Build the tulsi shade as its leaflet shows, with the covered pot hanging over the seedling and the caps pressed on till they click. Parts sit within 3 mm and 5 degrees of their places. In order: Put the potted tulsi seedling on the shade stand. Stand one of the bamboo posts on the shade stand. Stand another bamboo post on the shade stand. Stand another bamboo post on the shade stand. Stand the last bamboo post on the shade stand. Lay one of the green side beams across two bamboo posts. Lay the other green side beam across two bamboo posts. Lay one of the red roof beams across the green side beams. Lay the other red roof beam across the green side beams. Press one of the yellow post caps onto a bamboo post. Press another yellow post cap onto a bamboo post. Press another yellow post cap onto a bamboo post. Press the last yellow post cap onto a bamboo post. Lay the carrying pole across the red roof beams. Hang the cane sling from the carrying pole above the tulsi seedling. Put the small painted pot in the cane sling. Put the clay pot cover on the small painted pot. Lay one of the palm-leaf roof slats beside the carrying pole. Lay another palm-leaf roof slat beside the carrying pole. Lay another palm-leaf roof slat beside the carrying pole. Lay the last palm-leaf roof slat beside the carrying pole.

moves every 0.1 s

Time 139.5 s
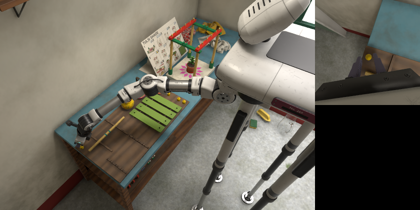C550 R389785420460591505511499599033e491708455

R500514500
R501519500
R500519500
R500517500
R500514501
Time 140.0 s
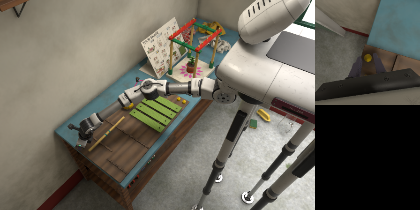C550 R389794420460591506512499599033e491713452

R500508501
R500503500
hold
R500500499500500500467
hold
R500500500
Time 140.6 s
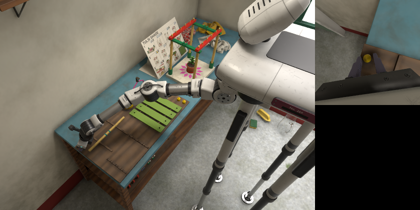C550 R389796420460591506512499599033e491714451

hold
hold
hold
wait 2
R501486502
R505472506500501500500
